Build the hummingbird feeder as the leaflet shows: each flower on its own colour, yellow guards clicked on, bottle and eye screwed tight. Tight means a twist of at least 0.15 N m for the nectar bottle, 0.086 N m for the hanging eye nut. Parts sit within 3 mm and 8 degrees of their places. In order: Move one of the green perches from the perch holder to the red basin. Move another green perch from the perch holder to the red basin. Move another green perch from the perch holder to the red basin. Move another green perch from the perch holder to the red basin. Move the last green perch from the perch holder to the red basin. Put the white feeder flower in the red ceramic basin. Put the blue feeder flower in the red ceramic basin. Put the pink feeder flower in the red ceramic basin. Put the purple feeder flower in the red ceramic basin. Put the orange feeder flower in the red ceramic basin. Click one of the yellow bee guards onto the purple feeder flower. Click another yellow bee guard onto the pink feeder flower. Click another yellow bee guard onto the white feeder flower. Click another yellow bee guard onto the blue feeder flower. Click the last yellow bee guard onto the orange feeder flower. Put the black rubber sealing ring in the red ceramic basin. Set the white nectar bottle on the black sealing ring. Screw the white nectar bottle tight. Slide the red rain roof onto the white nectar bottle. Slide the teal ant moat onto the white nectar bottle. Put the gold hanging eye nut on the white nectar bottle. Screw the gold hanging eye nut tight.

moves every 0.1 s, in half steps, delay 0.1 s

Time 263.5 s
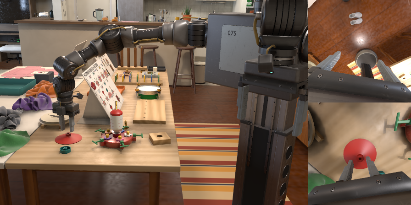C518 R405640569500600500593500464038e457539592 L561561396500600500431500572110e623486402

R508530502
R505528502
R503518501
hold
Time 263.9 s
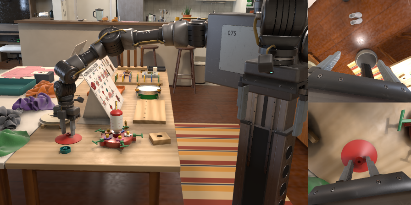C518 R406645569500600500593500464038e457543590 L561561396500600500431500572110e623486402

hold
R504498503501500502462
hold
R504500503500500500500
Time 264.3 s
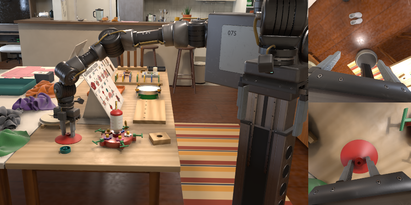C518 R406646569500600500593501464038e457543590 L561561396500600500431500572110e623486402

hold
hold
hold
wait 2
R505484502
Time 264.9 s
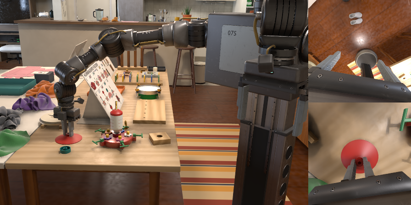C518 R406646569500600500593500464022e457543590 L561561396500600500431500572110e623486402

R505464502
R505440502500498500500
R507420501500494500500
R512398500500492500500
